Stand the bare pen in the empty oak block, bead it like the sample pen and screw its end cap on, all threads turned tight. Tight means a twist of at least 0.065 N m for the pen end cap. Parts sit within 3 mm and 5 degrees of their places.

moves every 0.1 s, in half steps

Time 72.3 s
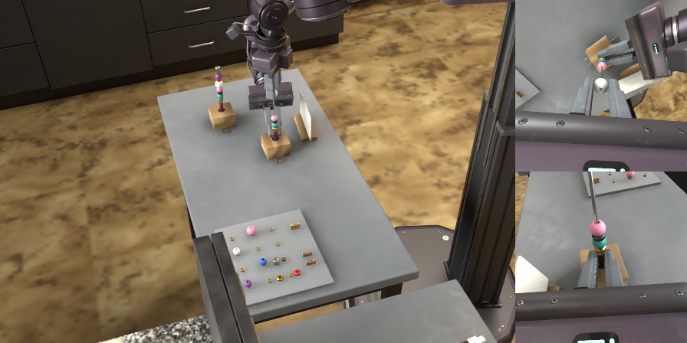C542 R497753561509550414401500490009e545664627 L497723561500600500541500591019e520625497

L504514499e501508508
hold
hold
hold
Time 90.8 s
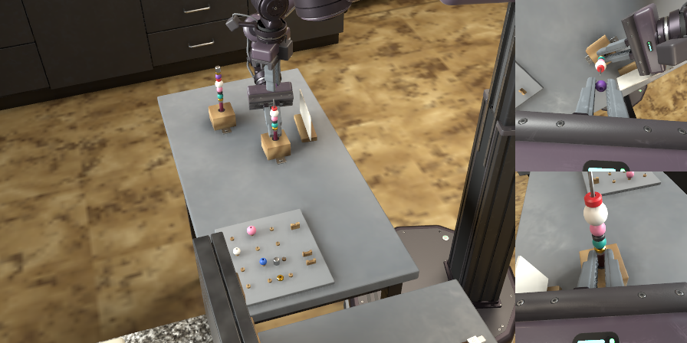C542 R497753561509550414401500490009e545664627 L497717561500600500541500591014e520623496

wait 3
L502500498
hold
L504500497
hold
hold
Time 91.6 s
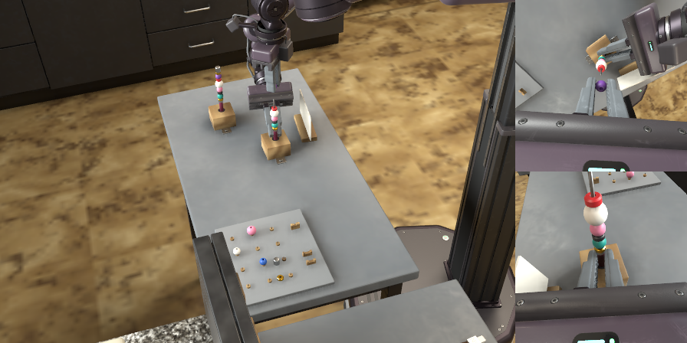C542 R497753561509550414401500490009e545664627 L497717561500600500541500591014e520623495

L502512498
L502526498
L504528499
L502522500
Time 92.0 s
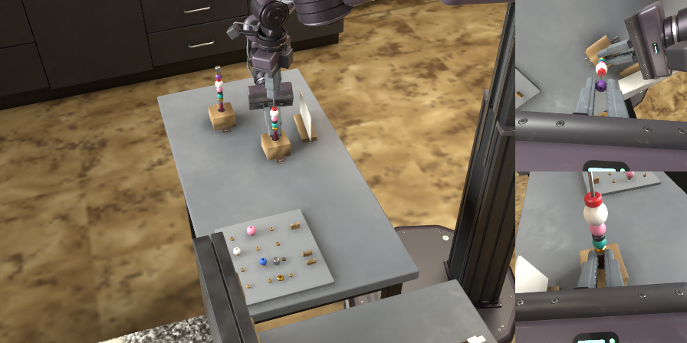C542 R497753561509550414401500490009e545664627 L497723561500600500541500591014e520626496

L502518500e500502512
L504512499e500500510
L502504500
L504502497
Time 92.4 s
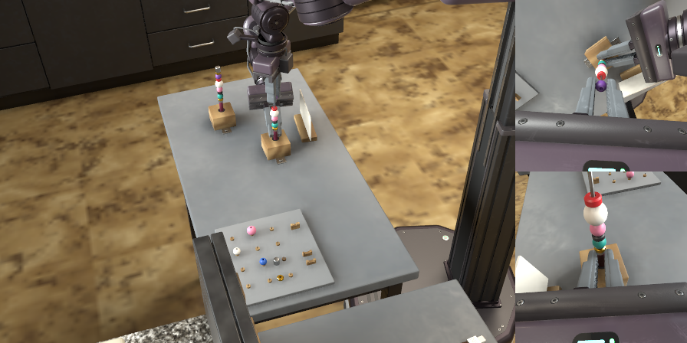C542 R497753561509550414401500490009e545663627 L497725561500600500541500591014e520626497

hold
hold
L502508500
L502520500
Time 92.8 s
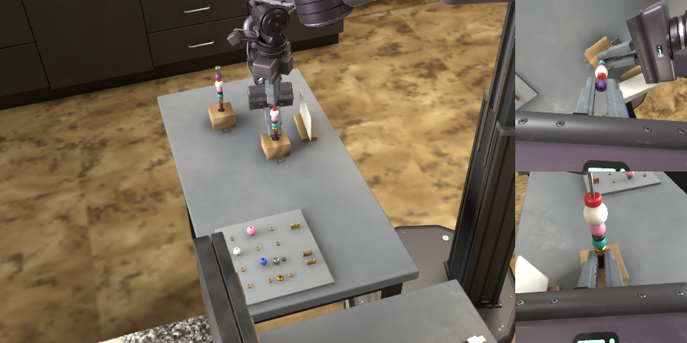C542 R497753561509550414401500490009e545663627 L497727561500600500541500591014e521627497

L502522500
L502518500500500500511
L504510499
hold
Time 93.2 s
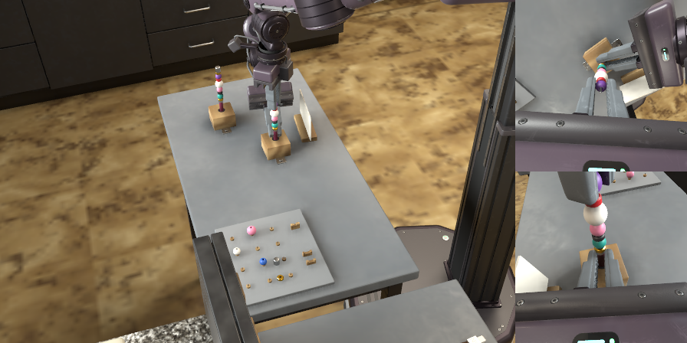C542 R497753561509550414401500490009e545663627 L497730561500600500541500591014e521629499

hold
hold
hold
hold
hold
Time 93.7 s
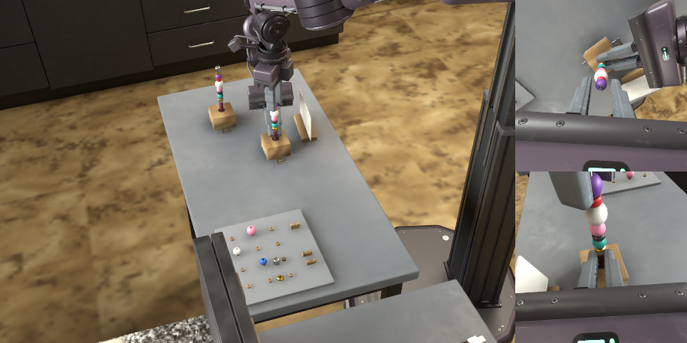C542 R497753561509550414401500490009e545663627 L497730561500600500541500591025e521629499

L519492491
L533486478
L531488452500498500500
L522496423500496500500
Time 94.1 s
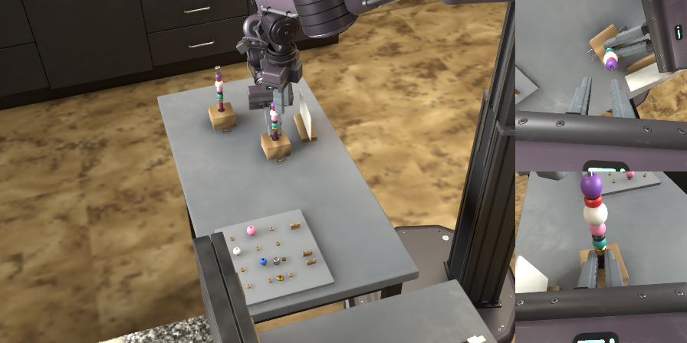C542 R497753561509550414401500490009e545663627 L503728554500600500540500592025e522629491

L509508405500496500500e511492421
L500516399500496500500e517490420
L495518397500496500500e522494425
L495522397500496500500e527498431
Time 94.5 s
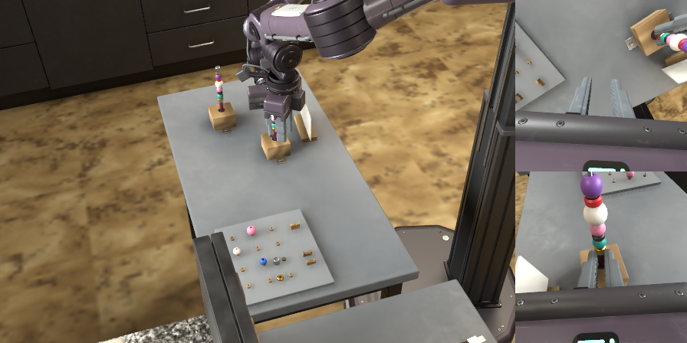C542 R497753561509550414401500490009e545664627 L502732531500600500537500593025e526627473

L496524399500494500500e530502436
L496526401500494500500e529496443
L496526401500496500500
L494524400498496500500
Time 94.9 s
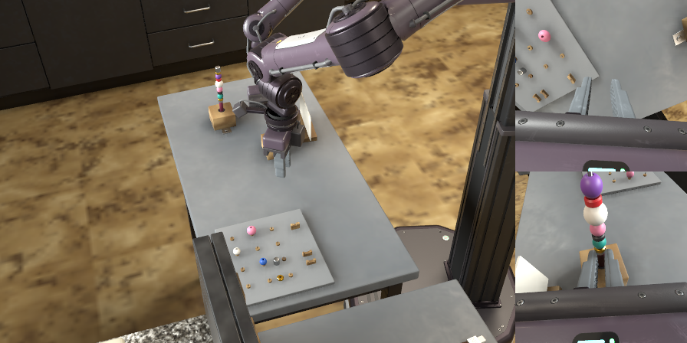C542 R497753561509550414401500490009e545664627 L501738509500600500533500594025e533626459

L496526399498494500500
L496526401500494500500
L494526400500496500500e527500469
L494524402500496500500e524496474
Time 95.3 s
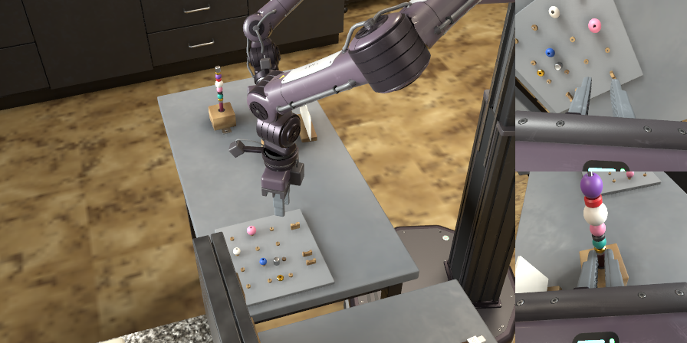C542 R497753561509550414401500490009e545664627 L499744486500600500530500595025e541626449

L494524402500494502500e521500478
L494524404500494502500e516506485
L497524405500496500500
L496524415498496500500
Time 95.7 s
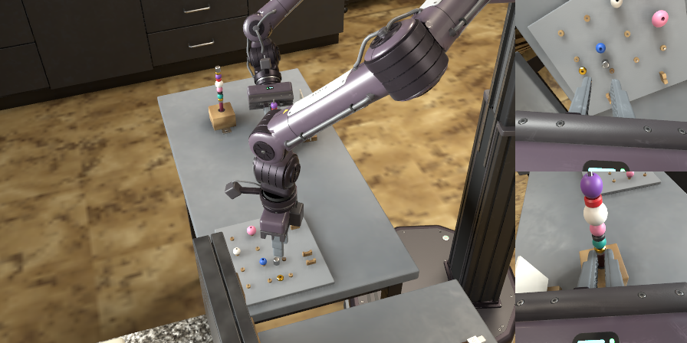C542 R497753561509550414401500490009e545663627 L497750464500600500526500597025e546626444

L499528443498496500500
L500528476
L501518496
hold
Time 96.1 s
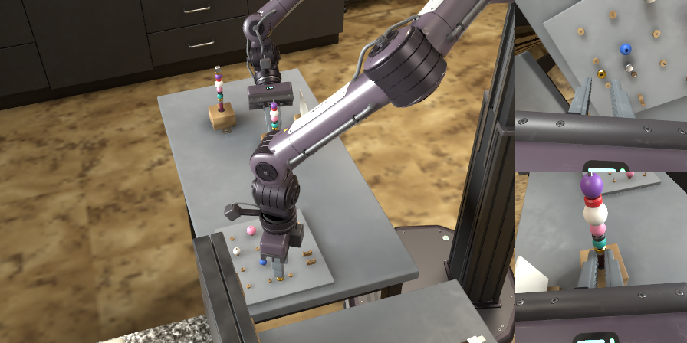C542 R497753561509550414401500490009e545663627 L497756459500600500525500597025e546630445

L502498502
hold
hold
L502508502
L501518504
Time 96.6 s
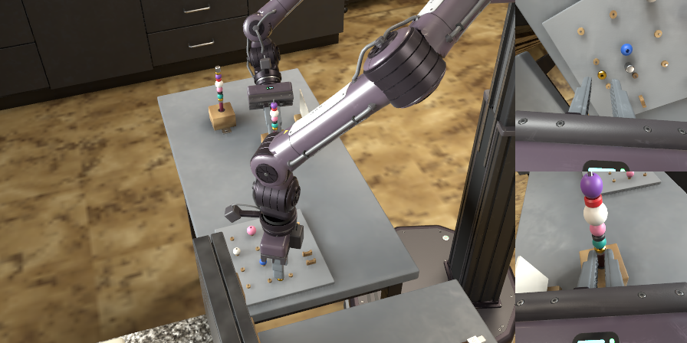C542 R497753561509550414401500490009e545663627 L497757458500600500525500597025e546630446

L501522504
L501524504
L502524502
L502518502
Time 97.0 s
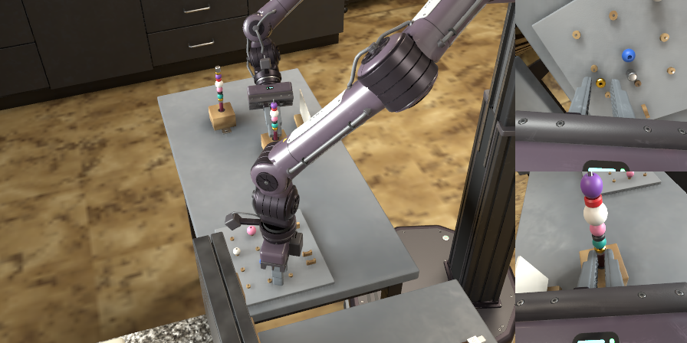C542 R497753561509550414401500490009e545663627 L497763459500600500525500597025e544635449

L502510500
hold
hold
L504496501500500500475
hold
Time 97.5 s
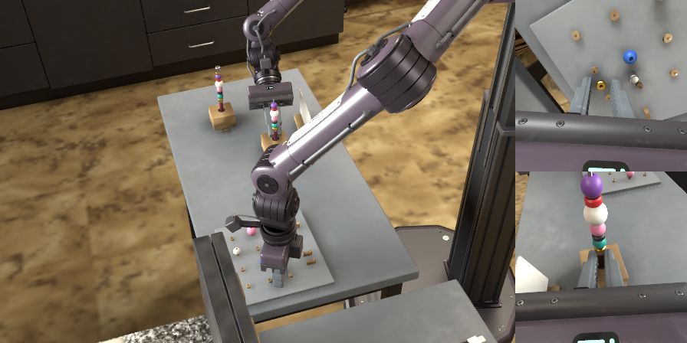C542 R497753561509550414401500490009e545663627 L497764459500600500525500597025e544636450

hold
hold
hold
hold
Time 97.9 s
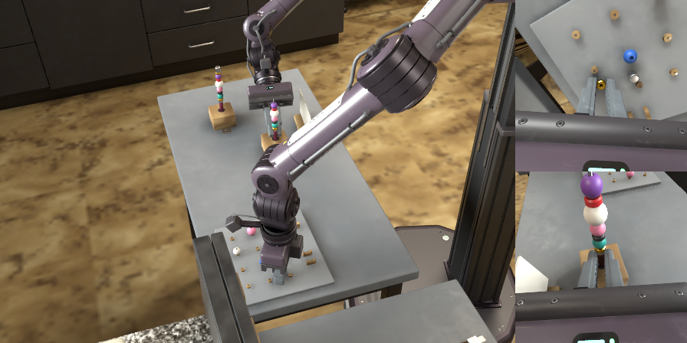C542 R497753561509550414401500490009e545663627 L497764459500600500525500597012e544636450

hold
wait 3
L501498504
hold
hold
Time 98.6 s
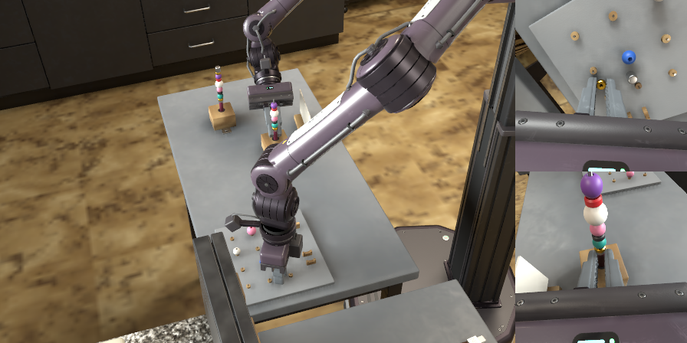C542 R497753561509550414401500490009e545663627 L497764459500600500525500597012e544636450

hold
L504476501
L503456508e498470486
L502448536
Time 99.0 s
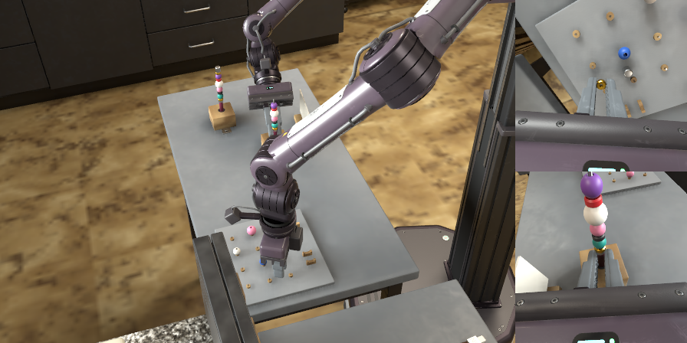C542 R497753561509550414401500490009e545663627 L497758461500600500525500597012e544632448

L503446568500502500500
L502450587500504500500
L502456597500506500500
L502458601500506500500e468490528
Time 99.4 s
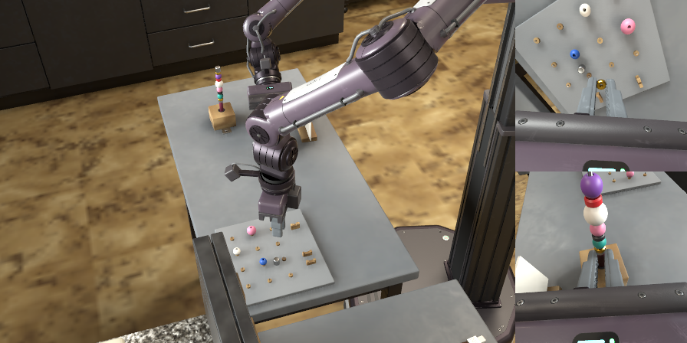C542 R497753561509550414401500490009e545663627 L497747480500600500528500596012e543628447

L502458601500506500500
L504460599
L504460599500504500500
L502458599500506500500e463496547
